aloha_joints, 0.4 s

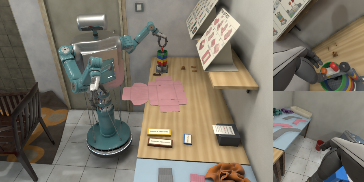R joints 64 -3 -22 93 -11 -115 62, 611 -133 284, 22 21 -95, 72 -70 2, 96, tips 15 -17 120, 21 110 123, 4 111 122. L joints -48 17 118 117 59 -99 11, -72 651 251, 0 3 -100, -18 -98 -3, 26, tips 15 -26 125, 24 -67 125, 7 -68 125. Torso joints 300. Base. Camera 1668 -328 988, -79 31 -53, 39 92 -5
[-0.834, 0.303, 2.056, 2.034, 1.032, -1.720, 0.191, 0.27, 0.015, -0.026, 0.125, 0.024, -0.067, 0.125, 0.007, -0.068, 0.125, 1.110, -0.048, -0.380, 1.627, -0.190, -2.008, 1.080, 1.00, 0.015, -0.017, 0.120, 0.021, 0.110, 0.123, 0.004, 0.111, 0.122, 0.300, 0.000, 0.000, 0.000]

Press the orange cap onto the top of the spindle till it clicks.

[-0.843, 0.311, 2.066, 2.030, 1.039, -1.729, 0.196, 0.16, 0.015, -0.033, 0.125, 0.024, -0.062, 0.125, 0.007, -0.064, 0.126, 1.110, -0.048, -0.380, 1.627, -0.190, -2.008, 1.080, 1.00, 0.015, -0.017, 0.120, 0.021, 0.111, 0.121, 0.004, 0.111, 0.122, 0.300, 0.000, 0.000, 0.000]
